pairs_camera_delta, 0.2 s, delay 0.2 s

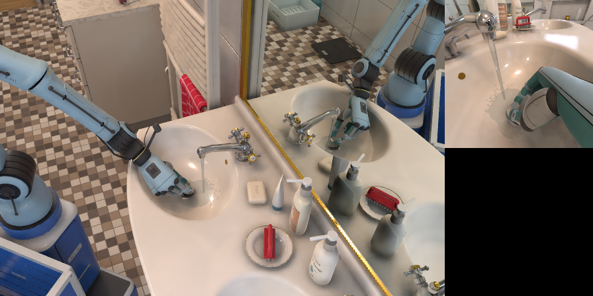R -120 122 1359, 50 39 77, 47 62 -62, 5, tips 19 39 147, 20 71 148, 7 53 74, -12 52 66, -26 50 60. Camera 1822, 0 -71 -71

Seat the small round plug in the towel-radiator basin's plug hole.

position x=-1 y=+15 z=+14 grip=-5 thumb thumb_x=+4 thumb_y=+28 thumb_z=-11 index index_x=+3 index_y=-26 index_z=-11 middle middle_x=+0 middle_y=+0 middle_z=+1 ring ring_x=+0 ring_y=+0 ring_z=+0 little little_x=+1 little_y=-1 little_z=+1
